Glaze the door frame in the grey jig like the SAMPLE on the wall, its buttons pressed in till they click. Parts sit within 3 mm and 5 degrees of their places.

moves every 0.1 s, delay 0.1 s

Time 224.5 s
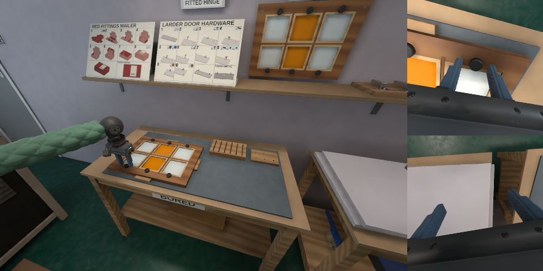C532 R647571323500600500401500511110e692558213 L401629393501600500404500527044e315573300 E506532

L489460494
L476462488
L464467482
L458471480
L458473480
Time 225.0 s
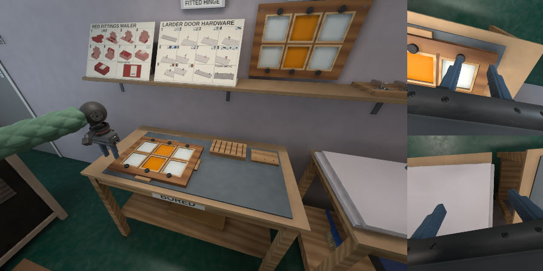C532 R647571323500600500401500511110e692558213 L386610387500600500404500527044e309564288 E506532

L462476482
L467479484
L477485488
L484489492
hold
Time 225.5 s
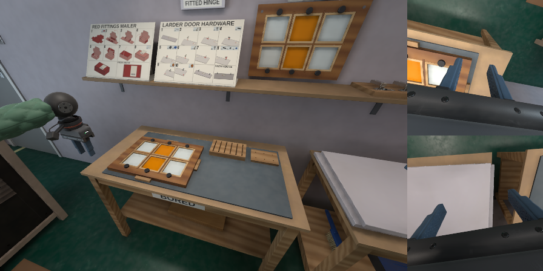C532 R647571323500600500401500511110e692558214 L372601380500600500404500527044e305559275 E506532

L498498499
hold
hold
hold
hold
